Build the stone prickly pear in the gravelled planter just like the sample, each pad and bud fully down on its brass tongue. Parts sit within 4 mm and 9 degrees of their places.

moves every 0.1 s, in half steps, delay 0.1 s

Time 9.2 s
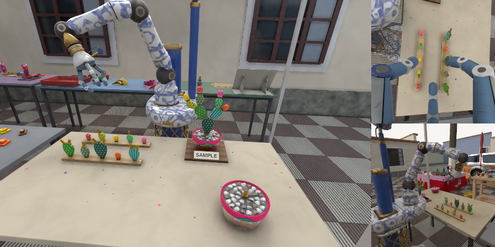C524 R406553450551585487464507407060t500462647i533519647m467519647e440474493

R522546437492466494500e460534469
R521536448491474495500e467528478
R517528459491480495500e475522487
R512518473493486496500e482516491
R508508486496494498500e490508497
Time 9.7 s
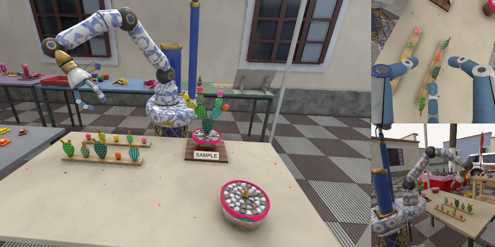C524 R411563435558581496491501400060t500462647i533519647m467519647e432482487

R503502495498498499500
hold
R500500500
hold
R501502498
R499520488499500497500
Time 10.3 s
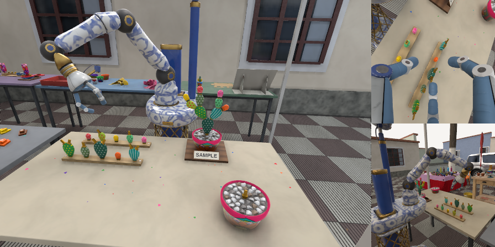C524 R412564434559581496493500400060t500462647i533519647m467519647e431482486

R499542477498500492500
R498564465498500487500
R499576459499500486500
R499576459499500486500
R499568463499500486500
